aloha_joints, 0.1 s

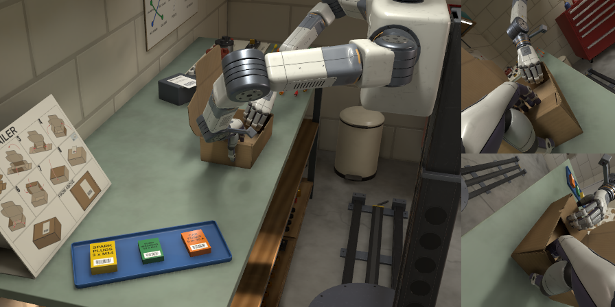R joints 80 58 -117 111 -106 23 139, 464 -188 868, 35 -8 -93, -1 100 -9, 4, tips 15 37 124, 20 57 124, 5 56 123, -12 54 121, -27 57 109. L joints 90 29 -135 89 15 29 56, 478 27 893, -4 -36 -93, 4 93 -36, 67, tips 15 -5 124, 21 -84 125, 4 -89 125, -12 -84 122, -27 -86 109. Torso joints 773. Base. Camera 99 1541 1704, 22 -85 -47, -97 -26 1
[1.574, 0.511, -2.351, 1.559, 0.261, 0.514, 0.979, 0.69, 0.015, -0.005, 0.124, 0.021, -0.084, 0.125, 0.004, -0.089, 0.125, -0.012, -0.084, 0.122, -0.027, -0.086, 0.109, 1.405, 1.012, -2.051, 1.946, -1.842, 0.400, 2.418, 0.04, 0.015, 0.037, 0.124, 0.020, 0.057, 0.124, 0.005, 0.056, 0.123, -0.012, 0.054, 0.121, -0.027, 0.057, 0.109, 0.773, 0.000, 0.000, 0.000]

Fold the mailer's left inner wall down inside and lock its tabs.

[1.658, 0.409, -2.447, 1.574, 0.132, 0.409, 1.168, 0.60, 0.015, -0.013, 0.124, 0.021, -0.082, 0.125, 0.004, -0.087, 0.125, -0.012, -0.083, 0.122, -0.027, -0.084, 0.109, 1.396, 1.002, -2.051, 1.937, -1.850, 0.398, 2.427, 0.00, 0.019, 0.064, 0.112, 0.021, 0.043, 0.118, 0.005, 0.047, 0.118, -0.012, 0.052, 0.120, -0.027, 0.057, 0.109, 0.774, 0.000, 0.000, 0.000]
